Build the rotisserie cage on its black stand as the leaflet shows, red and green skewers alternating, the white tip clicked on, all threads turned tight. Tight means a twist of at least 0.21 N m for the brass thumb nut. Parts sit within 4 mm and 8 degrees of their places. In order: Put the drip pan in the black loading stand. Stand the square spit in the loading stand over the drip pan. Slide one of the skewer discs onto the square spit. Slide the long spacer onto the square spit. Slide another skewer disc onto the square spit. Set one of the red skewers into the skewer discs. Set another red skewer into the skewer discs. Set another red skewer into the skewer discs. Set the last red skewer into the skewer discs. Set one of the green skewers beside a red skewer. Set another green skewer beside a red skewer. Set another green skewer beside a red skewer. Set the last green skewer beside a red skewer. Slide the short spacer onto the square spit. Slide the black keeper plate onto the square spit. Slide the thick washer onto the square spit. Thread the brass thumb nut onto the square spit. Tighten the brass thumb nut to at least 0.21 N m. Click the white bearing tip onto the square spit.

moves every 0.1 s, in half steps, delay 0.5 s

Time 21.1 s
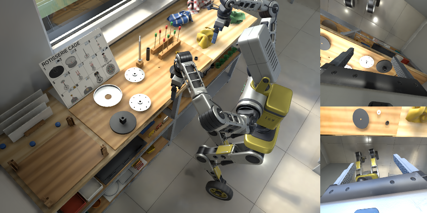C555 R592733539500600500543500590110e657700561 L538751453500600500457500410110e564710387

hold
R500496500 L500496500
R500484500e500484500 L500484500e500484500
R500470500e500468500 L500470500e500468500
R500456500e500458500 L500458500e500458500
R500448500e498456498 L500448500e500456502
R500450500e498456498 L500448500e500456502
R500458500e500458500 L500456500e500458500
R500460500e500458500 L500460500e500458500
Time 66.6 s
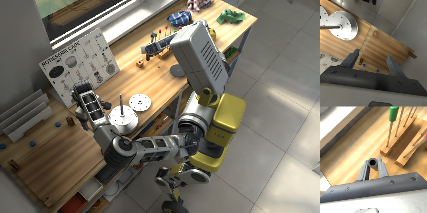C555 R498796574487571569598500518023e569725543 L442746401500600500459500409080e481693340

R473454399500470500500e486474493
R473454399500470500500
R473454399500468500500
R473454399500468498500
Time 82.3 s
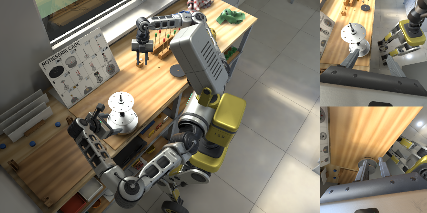C555 R492759506500597474600500500030e562711539 L467744399546567559574509433080e491715314

R548506607536500499500
R548504607537500501500 L500500500
R548504607537500501500
R545506603536500499500e547516501
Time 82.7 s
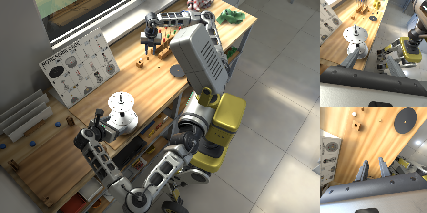C555 R503760530500600501600500500030e574711542 L470743399543558570585500448080e496721309

R542508596533500500500
R529516563522500500500
R514526530512500500500
R502518510
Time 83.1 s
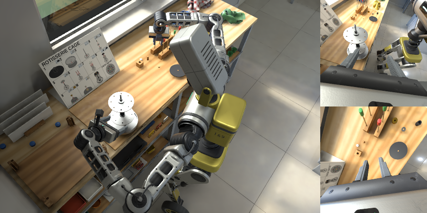C555 R515762556499595531600501501030e588716544 L470743399543557570585500448080e496721308

hold
R500500500
hold
R500502500
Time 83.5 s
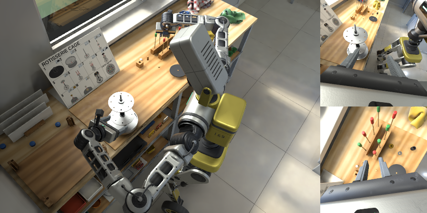C555 R522764572500588548600500500030e594719543 L470743399543557570585500448080e496721308

R499514506
R501528514
R502534518
R500534520
R500532520
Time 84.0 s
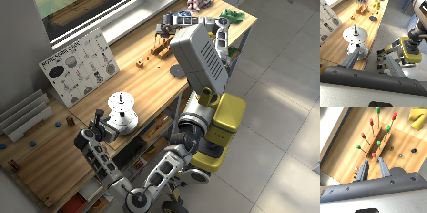C555 R523766574500587550600500501030e595720543 L470743399543557570585500448080e496721308

R499530516
R501526514
R500522512
hold
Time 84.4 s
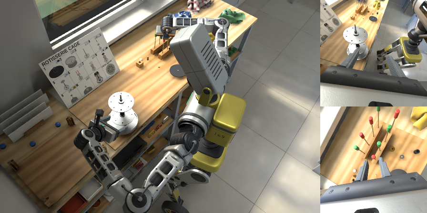C555 R523772577500587550600500500030e595721544 L470743399543557570585500448080e496721308

hold
hold
R500500500500500500470
hold
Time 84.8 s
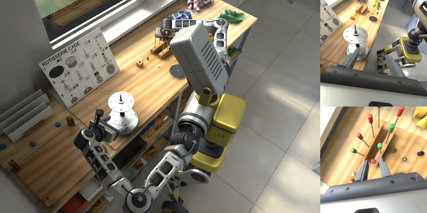C555 R523779581500587550600500500030e594723544 L470743399543557570585500448080e496721308

hold
hold
hold
hold
R500478500
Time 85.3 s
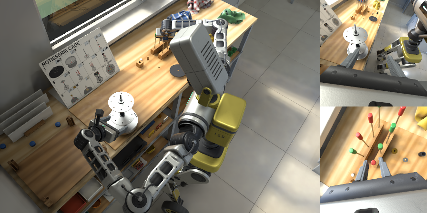C555 R523779581500587550600500501013e594723544 L470743399543557570585500448080e496721308

R500452500
R502430500500498500500
R506418499500496500500
R517408493500490500500
R530404488500482500500
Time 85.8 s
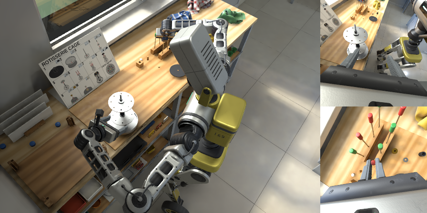C555 R523778581500587550600500501012e594722544 L470743399543557570585500448080e496721308

R538404484500478500500
R541406481500476500500
R538406476500474498500
R532406469500472498500
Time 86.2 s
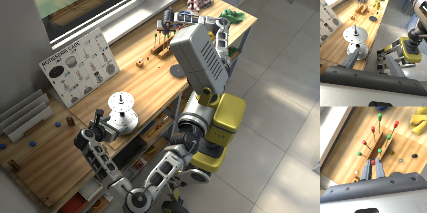C555 R524760580497587550600500505012e597721543 L470743399543557570585500448080e496721308

R516416450500468500500
R500432429500466500500
R478454413502468500500e491472498
R460476402500470498500
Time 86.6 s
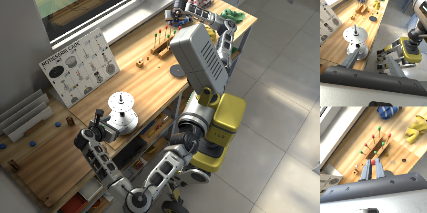C555 R532742577489587549598501520012e603721542 L470743399543557570585500448080e496721308

R451490400500472500500
R447500400498472500500
R447502400498472500500
R445502399498474500500e460456496
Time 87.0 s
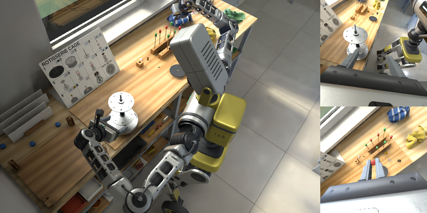C555 R534724562477586545589500546012e605718541 L470743399543557570585500448080e496721309

R445502399498474500500
R447502399500474500500
R447502399500474500500
R447502399498474500500e442454483
